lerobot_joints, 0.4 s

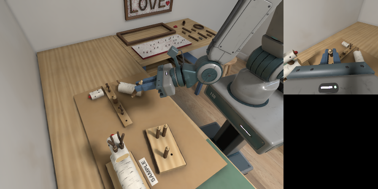R joints -4 15 -2 144 36 -47 -13, 537 -80 260, 81 -41 -41, -45 -89 0, 13. Torso joints 537. Camera 656 283 619, -23 -65 -72, -94 33 1
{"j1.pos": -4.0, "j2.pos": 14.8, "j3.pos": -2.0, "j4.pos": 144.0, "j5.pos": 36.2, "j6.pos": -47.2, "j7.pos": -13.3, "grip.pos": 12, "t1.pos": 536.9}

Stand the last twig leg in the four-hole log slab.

{"j1.pos": -12.7, "j2.pos": 16.3, "j3.pos": 3.6, "j4.pos": 146.3, "j5.pos": 49.1, "j6.pos": -43.7, "j7.pos": -16.6, "grip.pos": 0, "t1.pos": 536.9}
